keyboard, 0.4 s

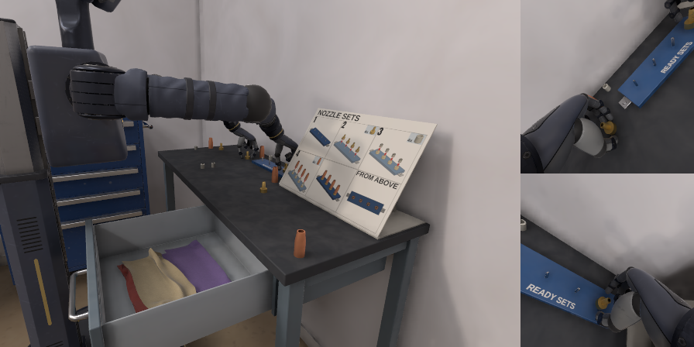R 110 311 1108, 0 100 0, 91 0 41, 23, tips 15 20 125, 15 73 125, 7 44 74, -10 40 66, -22 39 59. L -50 332 1345, 0 100 0, -96 0 -26, 29, tips 15 -24 124, 23 -68 125, 6 -68 125, -10 -40 66, -21 -39 60. Base. Camera 1147, 1 30 96, 100 -3 0

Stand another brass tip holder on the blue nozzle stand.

R> a19 r42 s13 q3 L> x23 thumb 0 -5 0 index 0 7 0 middle 0 7 0
